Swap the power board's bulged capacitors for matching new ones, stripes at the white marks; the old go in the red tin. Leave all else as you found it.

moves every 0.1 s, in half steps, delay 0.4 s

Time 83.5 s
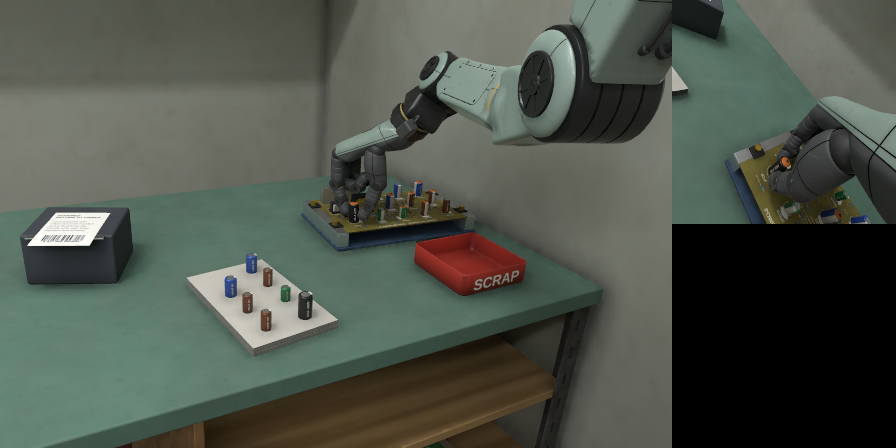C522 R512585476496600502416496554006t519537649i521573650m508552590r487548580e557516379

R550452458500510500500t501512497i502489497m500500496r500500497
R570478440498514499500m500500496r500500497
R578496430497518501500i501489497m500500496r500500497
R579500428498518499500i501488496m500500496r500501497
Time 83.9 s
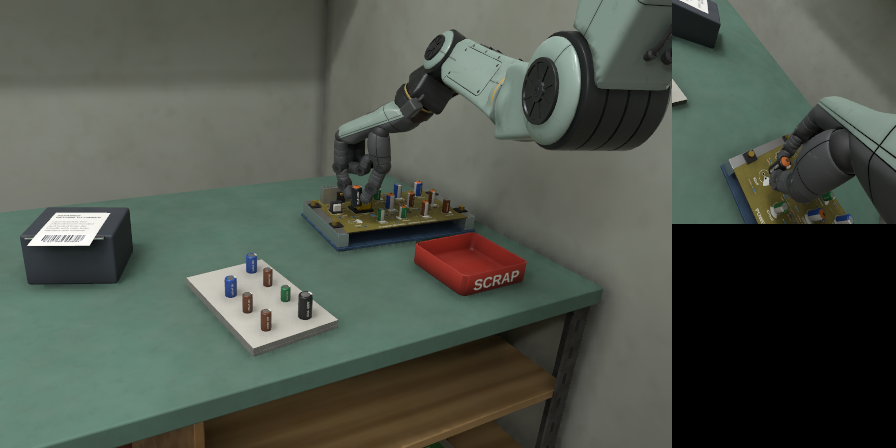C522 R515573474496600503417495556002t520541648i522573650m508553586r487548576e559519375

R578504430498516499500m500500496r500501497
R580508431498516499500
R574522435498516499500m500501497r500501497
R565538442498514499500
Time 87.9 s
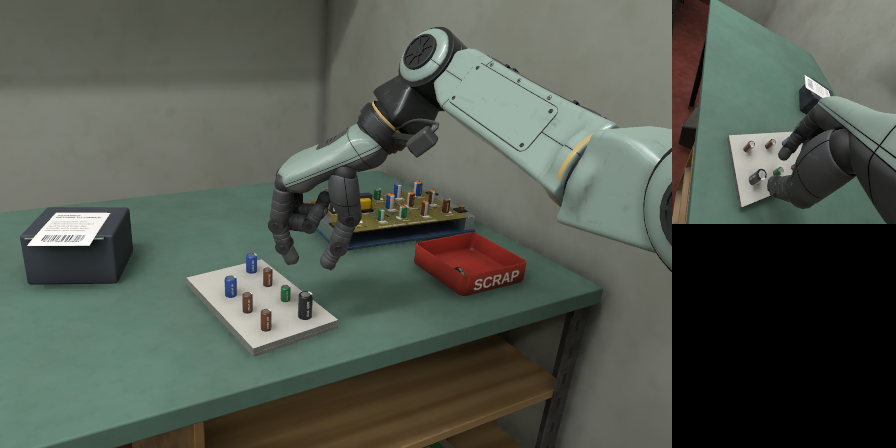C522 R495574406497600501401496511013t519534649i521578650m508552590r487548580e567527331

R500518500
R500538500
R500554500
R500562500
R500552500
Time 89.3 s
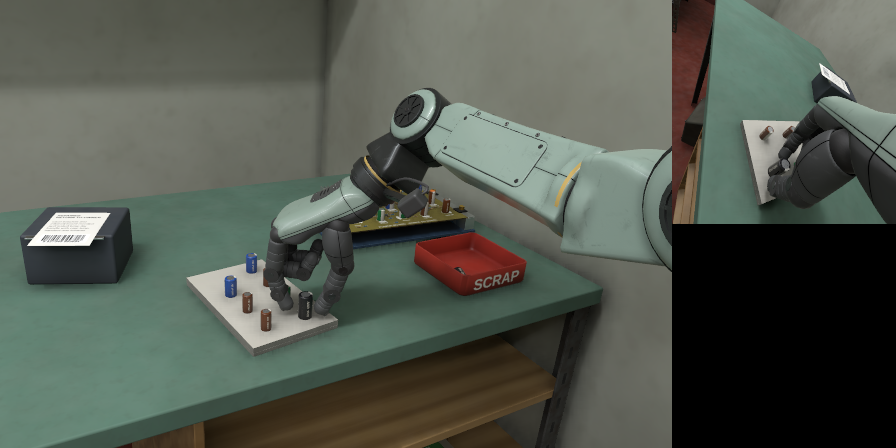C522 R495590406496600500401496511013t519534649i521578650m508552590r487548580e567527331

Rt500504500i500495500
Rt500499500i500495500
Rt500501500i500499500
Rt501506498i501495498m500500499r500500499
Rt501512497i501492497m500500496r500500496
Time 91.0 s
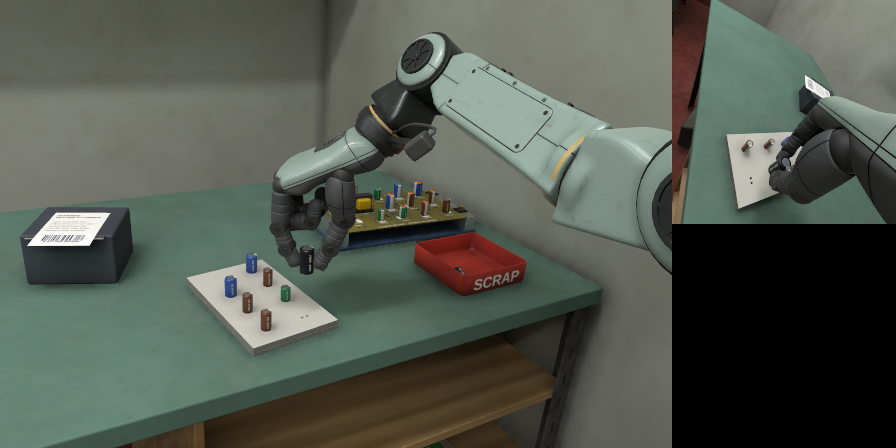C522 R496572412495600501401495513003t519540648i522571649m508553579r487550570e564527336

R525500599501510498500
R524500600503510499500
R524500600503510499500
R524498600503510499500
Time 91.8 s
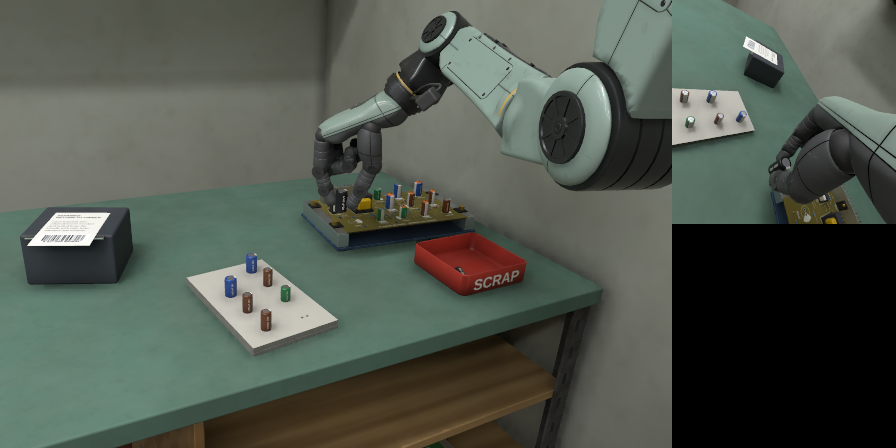C522 R507571456496600501404496527003t519540648i522571649m508554575r487552567e558520371

R505508524
hold
R500500500
hold
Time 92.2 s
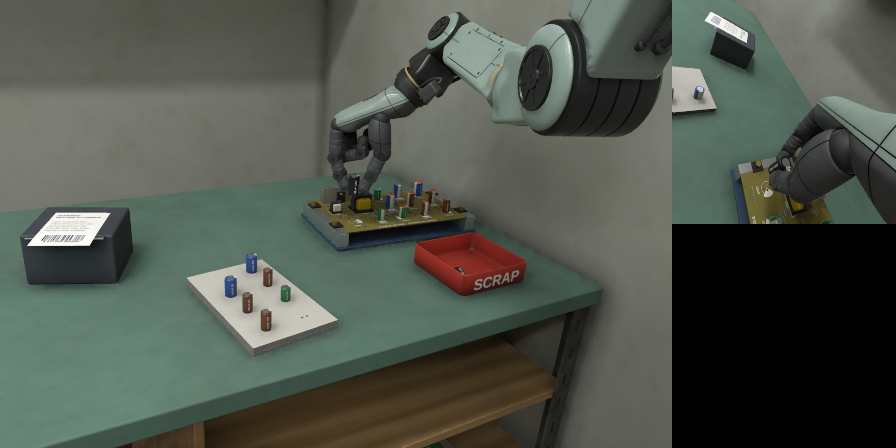C522 R512572475495600501406495533003t519540648i522571649m508554575r487552567e558514384

R500504500
R500514500500502500500
R500528500500504500500
R500540500500504500500
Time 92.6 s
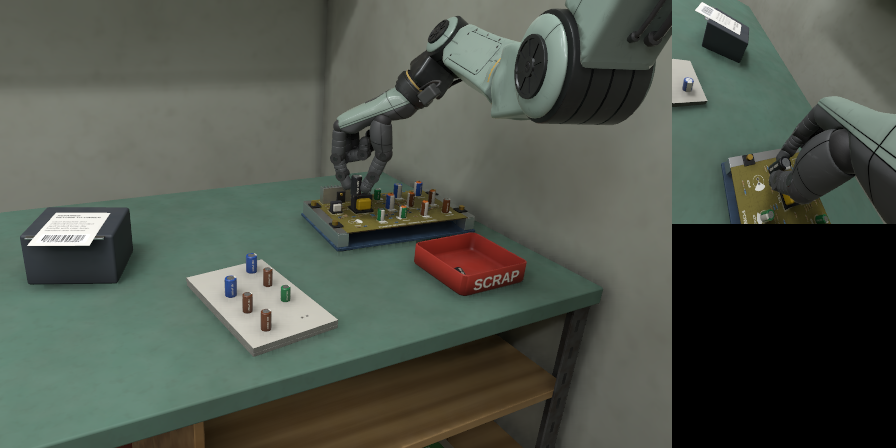C522 R512573476496600502406495534003t519540648i522571649m508554575r487552567e558513385

R500544500500504500500
R502534501
R500522500
R500514500
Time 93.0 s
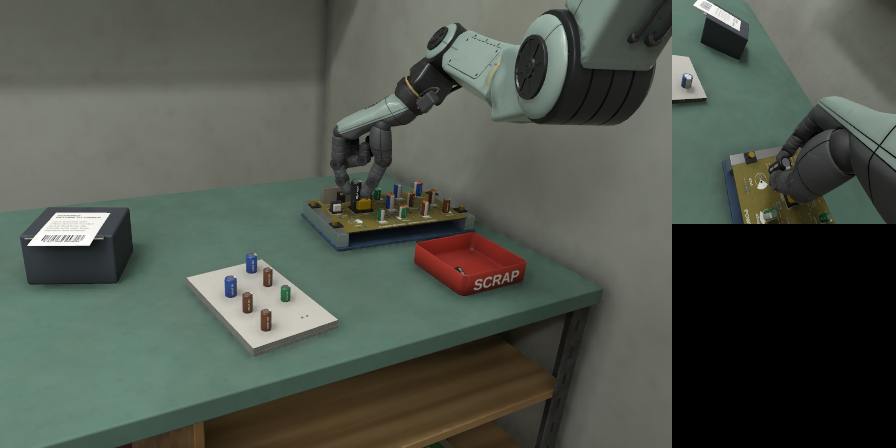C522 R513577477496600502407495536003t519540648i522571649m508554575r487552567e558513385

R500512500
R500508500
hold
hold
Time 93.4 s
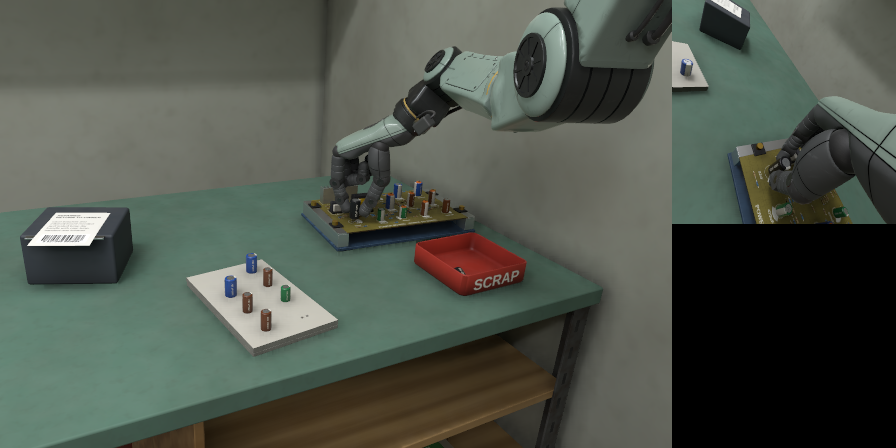C522 R513584477496600501407496537003t519540648i522571649m508554575r487552567e557513386

Rt501506499i500495499
R500500500t500499500i500499500
Ri500501500
hold
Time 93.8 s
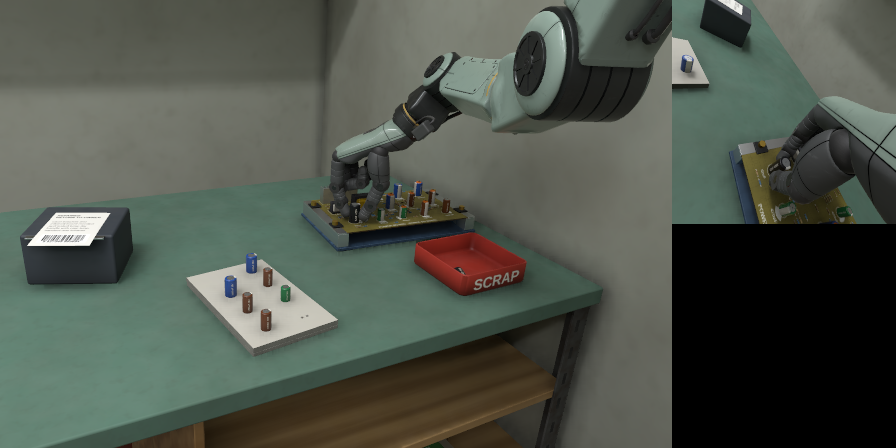C522 R513585477496600502407495537005t519539649i521572650m508554575r487552567e557513386

Rt500500499i500501500
Rt500499500i500501500
Rt500496500i499504500
R500496500
R500478500m500500502r500499503
R504458500500502500500i500502500m500496505r500499506
R526444511500510500500m500500507r500499506
R553442519500520500500i500501500m500500505r500499506
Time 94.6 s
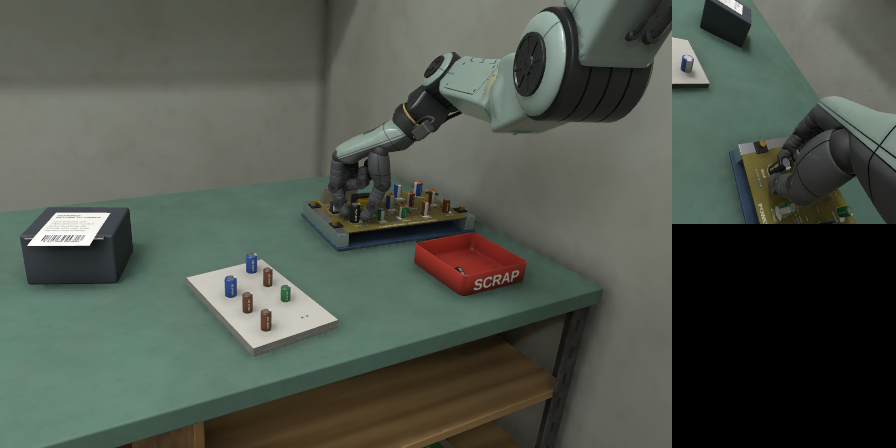C522 R513585477496600502407495537011t519535648i521576650m508554575r487552567e557513386

R575468528498528499500m500501508r500498505
R586500533498532499500r500498505
R571534527500526500500m500500506
R545556516500516500500
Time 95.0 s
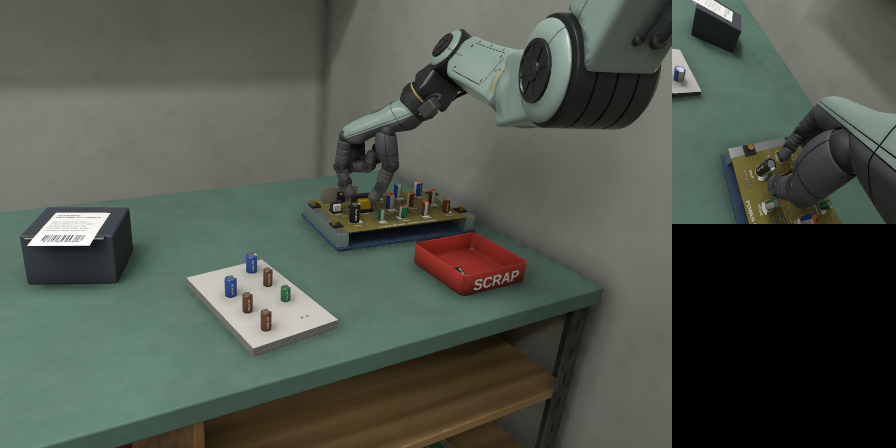C522 R518574479496600503411495544012t519534648i521578650m508553582r487551574e560515383

R519556508501508498500
R503540503
R498522499
hold
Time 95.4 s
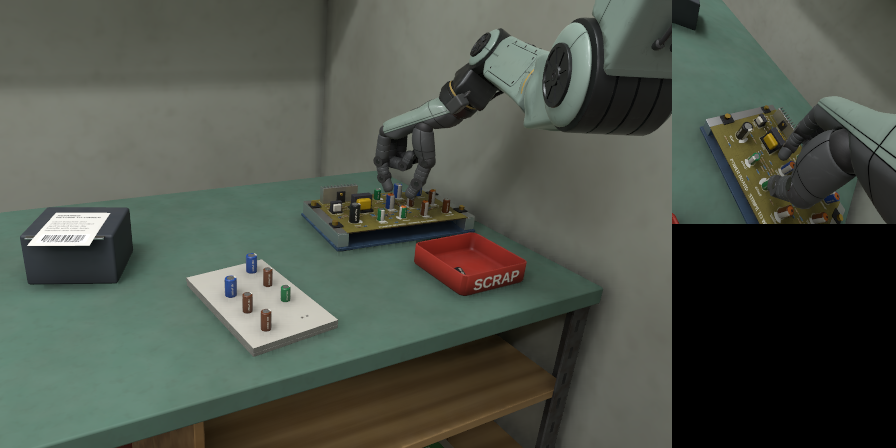C522 R534580484496600502420495560012t519534648i521578650m508552589r487549579e564515383

hold
R501502498t501501500
R500504500t500504500i500496500
hold
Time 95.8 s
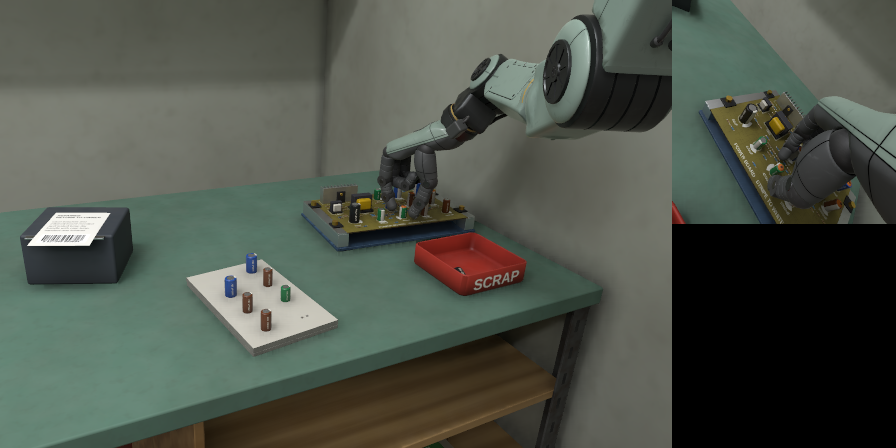C522 R534585485497600502421496561012t519534648i521578650m508552590r487549579e564514384

Rt500504500i500496500
Rt500503500i500496500
R500496500t500503500i500496500
R500482500t500503500i501496500
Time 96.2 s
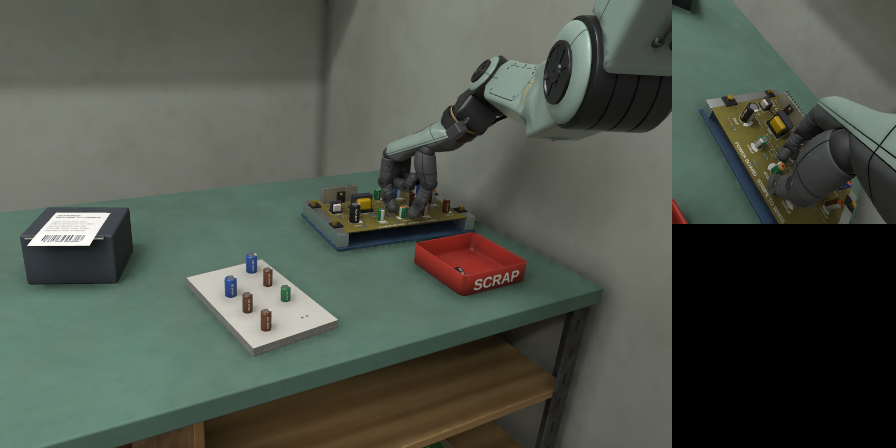C522 R534586485497600503421496561008t519537648i521575650m508552590r487549579e564514384

R501466498t500504500i501496500
R505444487499502502500t500504500i501496500
R512430475499504502500t500503499i500497499m500500499
R523448449500508500500t501507497i501492497m500500497r500500497
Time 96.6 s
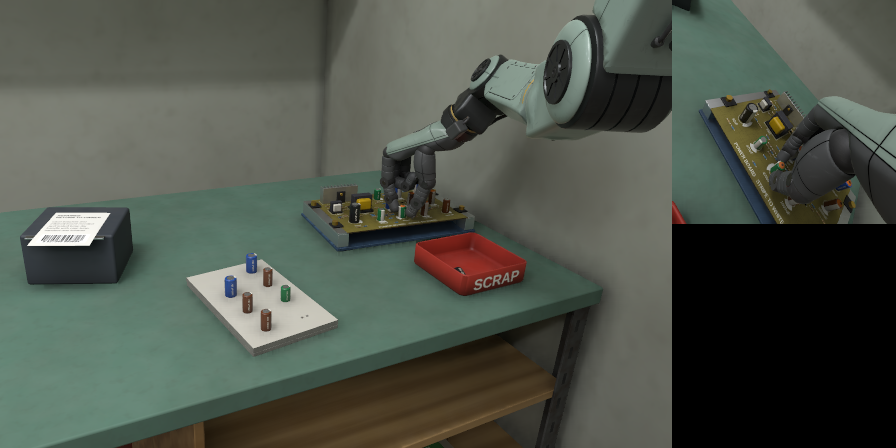C522 R534584485497600503421496561002t520540648i521571650m508552590r487549579e564515383

R534474423498514499500t502512496i502488495m500499496
R540492408498516499500i502489496m500500496r500500496
R542502407498516499500m500500496r500500497
R540520413498514499500m500500496r500500497
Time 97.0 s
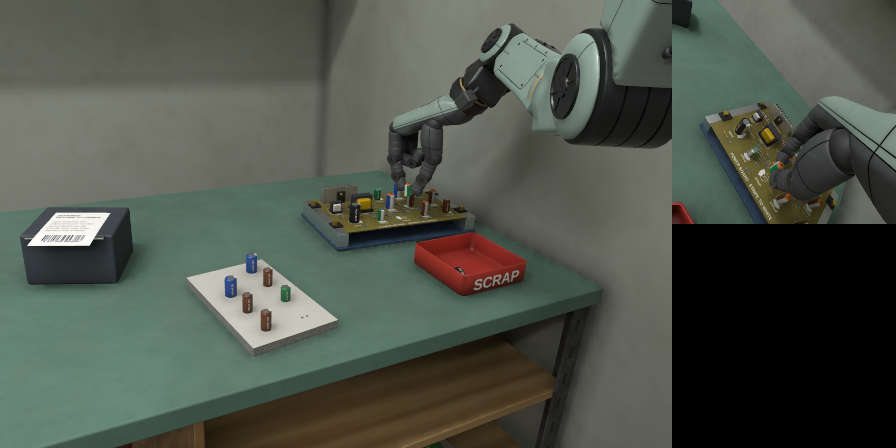C522 R537572479496600504424495564000t519542648i522569650m508552588r487549579e565519375

R535538424498512499500m500500496r500500497
R522548446497510501500m500500496r500501497
R511546472
R505530489m500500496r500501497
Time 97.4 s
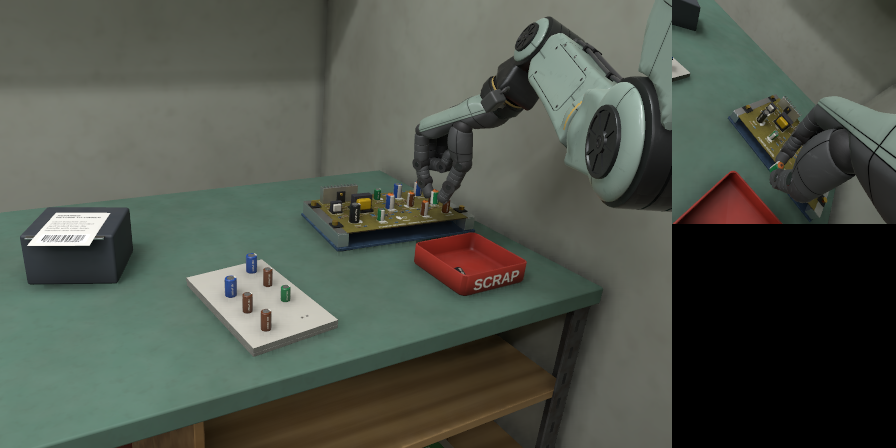C522 R546572459497600504432495573000t520542648i522568649m508552583r487549574e566525353

hold
Rm500501498r500501497
hold
R500502500t501510497i501492497m500501499r500501499
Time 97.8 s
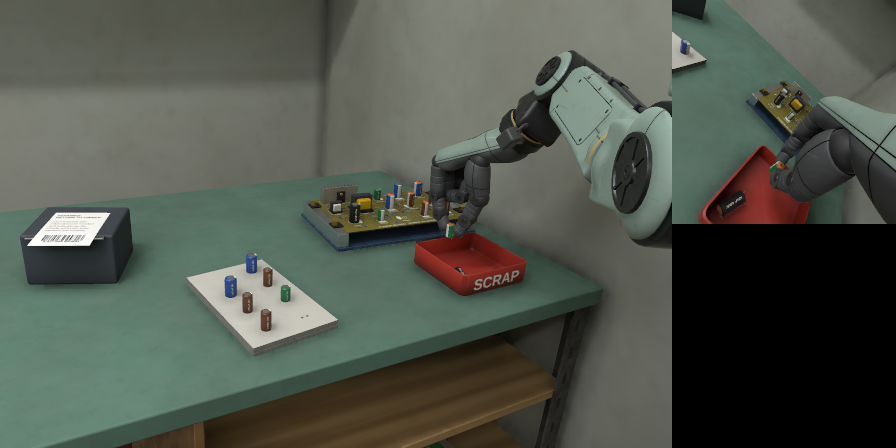C522 R549581451496600503435495576000t520542648i522568649m508552579r487550571e566527344

R500522500t500504499i500497499r500500501
R501542498t500499500i500501500m500499500r500499501
R501542498m500499501
R501532498t500499500
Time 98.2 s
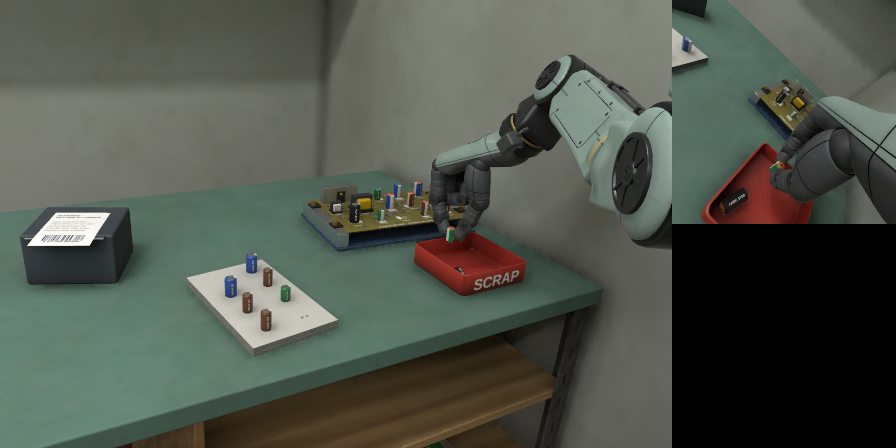C522 R549581451497600503435496576000t520542648i522569649m508553576r487551568e566527344

R500516500t500499500i500501500
Rt501497500i500502500
R500500500i500503500
R500498500t500498500i499503500m500500502r500500502
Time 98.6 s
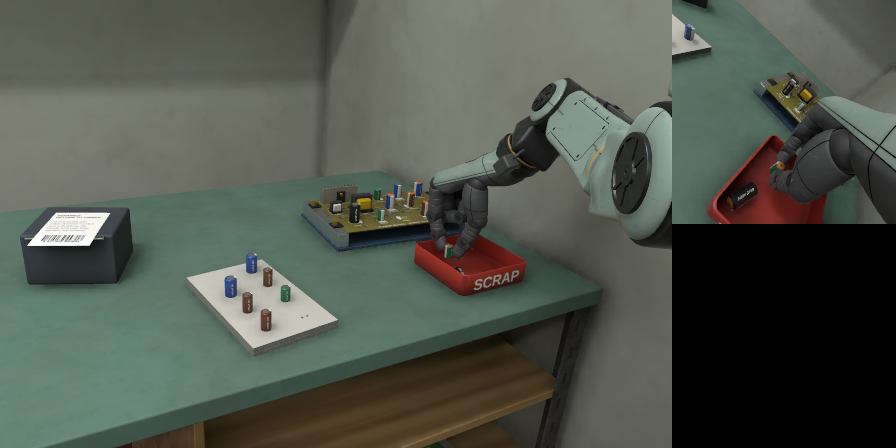C522 R549589451497600503435496576002t519540648i522570650m508553577r487550569e566526344

R500482500i499503500m500498504r500499506
R498460499t500499500m500500508r500499507
R490440494500490500500m500500505r500499507
R476428486500476500500i500501500m500500503r500499505
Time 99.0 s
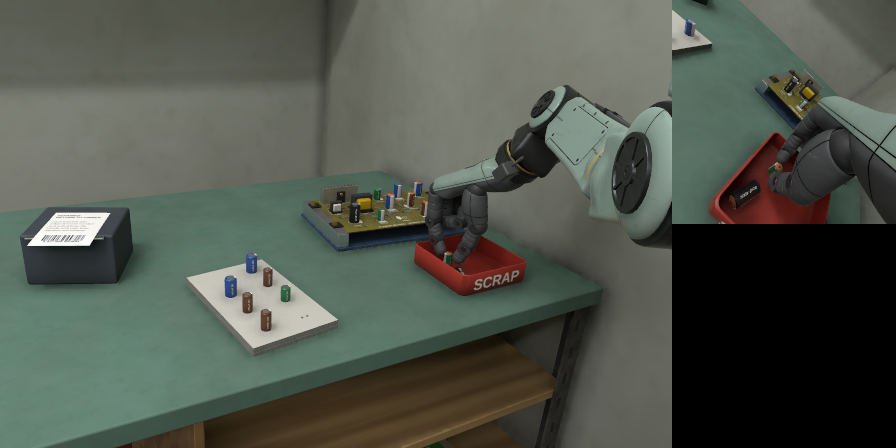C522 R549590451497600503435496576006t520537648i522573650m508553577r487550569e566526344

R460446477500462500500m500500503r500500503
R447474472500450500500
R444492468498444499500m499500503r500500501
R442498468498444499500m499500503
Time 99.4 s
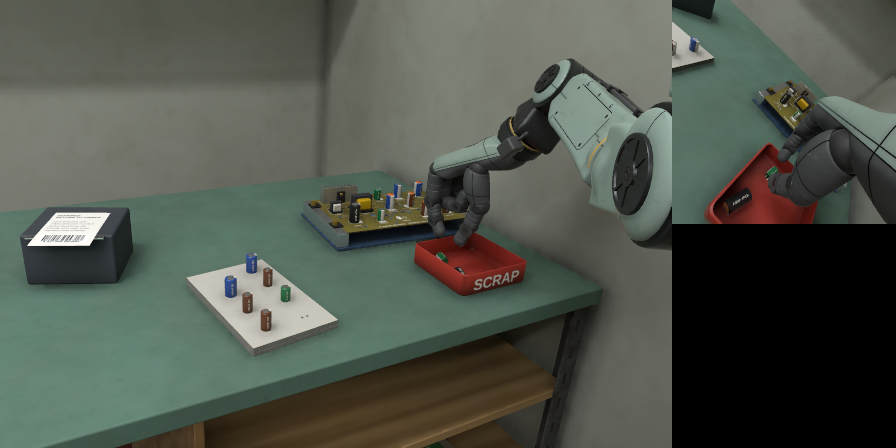C522 R547578449497600503429495570008t520537648i521575650m508552584r487548578e566526344

R442500468499444502500m500501502
R442500468499444502500m500501502
R442500468497444501500
R440500467497444501500
